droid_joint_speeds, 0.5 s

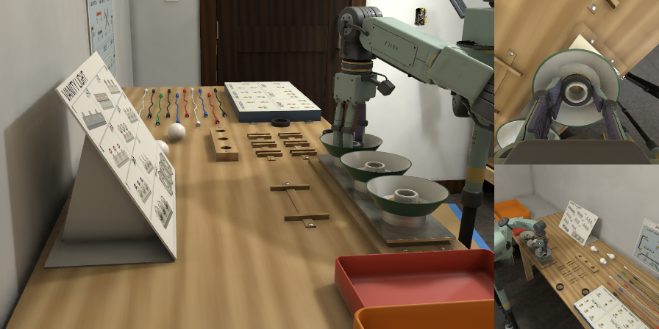R joints -64 96 63 138 66 103 160, 517 -26 928, 1 0 -100, -85 -53 0, 52. Torso joints 608. Base. Camera 1029 1040 1253, -24 -92 -31, -97 25 1

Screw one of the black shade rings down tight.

[-0.04, 0.07, 0.03, -0.01, -0.03, -0.07, -0.35, 0.48, 0.000, 0.000, 0.000, 0.000]
